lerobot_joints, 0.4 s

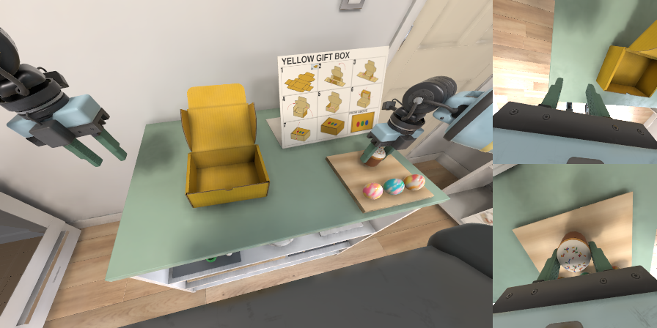R joints 112 77 -85 96 -92 87 -157, 480 -490 53, 1 1 -100, -5 -100 -2, 52. L joints 131 49 -85 103 -76 94 -125, 507 222 186, 1 -14 -99, -2 -99 14, 44. Torso joints 357. Base. Head -12 50. Camera 207 -17 453, 63 -13 -77, -21 -98 0
{"right_j1.pos": 112.4, "right_j2.pos": 76.6, "right_j3.pos": -84.6, "right_j4.pos": 96.4, "right_j5.pos": -91.6, "right_j6.pos": 86.8, "right_j7.pos": -157.4, "right_grip.pos": 47, "left_j1.pos": 130.6, "left_j2.pos": 49.0, "left_j3.pos": -85.2, "left_j4.pos": 103.3, "left_j5.pos": -76.4, "left_j6.pos": 93.5, "left_j7.pos": -125.0, "left_grip.pos": 40, "t1.pos": 356.8, "forward.pos": 0.0, "left.pos": 0.0, "turn_left.pos": 0.0, "pan.pos": -12.0, "tilt.pos": 50.0}

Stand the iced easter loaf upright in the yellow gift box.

{"right_j1.pos": 121.9, "right_j2.pos": 70.8, "right_j3.pos": -85.2, "right_j4.pos": 102.5, "right_j5.pos": -87.9, "right_j6.pos": 94.7, "right_j7.pos": -145.3, "right_grip.pos": 43, "left_j1.pos": 130.8, "left_j2.pos": 48.9, "left_j3.pos": -85.0, "left_j4.pos": 103.2, "left_j5.pos": -76.3, "left_j6.pos": 93.7, "left_j7.pos": -124.9, "left_grip.pos": 40, "t1.pos": 355.2, "forward.pos": 0.0, "left.pos": 0.0, "turn_left.pos": 0.0, "pan.pos": -12.2, "tilt.pos": 49.9}
